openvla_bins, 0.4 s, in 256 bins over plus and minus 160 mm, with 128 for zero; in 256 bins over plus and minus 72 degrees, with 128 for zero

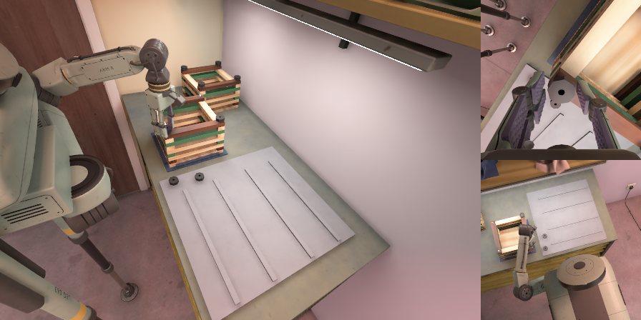R -262 -115 781, -10 72 69, 40 -61 69, 43. Base. Camera 674, 10 -72 -69

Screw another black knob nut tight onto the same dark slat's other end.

128 128 128 130 116 117 47 128 128 128
